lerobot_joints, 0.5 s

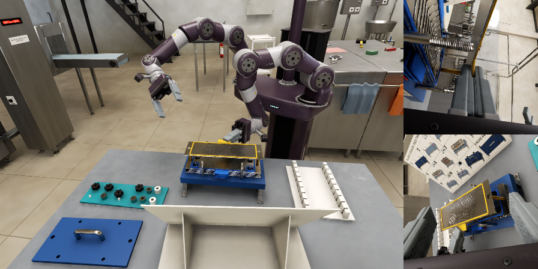R joints 11 33 28 59 -118 -71 -61, 595 -102 298, 21 81 -54, 46 -57 -68, 93. L joints -38 56 27 121 43 -108 -74, 455 67 160, 100 4 0, 0 0 100, 3. Torso joints 746. Base. Camera 1003 587 651, -54 -66 -52, -76 65 -4
{"right_j1.pos": 11.0, "right_j2.pos": 33.4, "right_j3.pos": 28.2, "right_j4.pos": 58.9, "right_j5.pos": -117.5, "right_j6.pos": -71.3, "right_j7.pos": -61.1, "right_grip.pos": 99, "left_j1.pos": -37.6, "left_j2.pos": 56.0, "left_j3.pos": 27.3, "left_j4.pos": 120.7, "left_j5.pos": 42.8, "left_j6.pos": -108.2, "left_j7.pos": -74.2, "left_grip.pos": 3, "t1.pos": 746.4, "forward.pos": 0.0, "left.pos": 0.0, "turn_left.pos": 0.0}

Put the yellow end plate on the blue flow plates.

{"right_j1.pos": 11.0, "right_j2.pos": 33.1, "right_j3.pos": 29.0, "right_j4.pos": 58.2, "right_j5.pos": -117.6, "right_j6.pos": -71.4, "right_j7.pos": -61.0, "right_grip.pos": 100, "left_j1.pos": -37.2, "left_j2.pos": 61.7, "left_j3.pos": 24.4, "left_j4.pos": 119.6, "left_j5.pos": 41.2, "left_j6.pos": -106.3, "left_j7.pos": -70.9, "left_grip.pos": 0, "t1.pos": 746.7, "forward.pos": 0.0, "left.pos": 0.1, "turn_left.pos": 0.0}
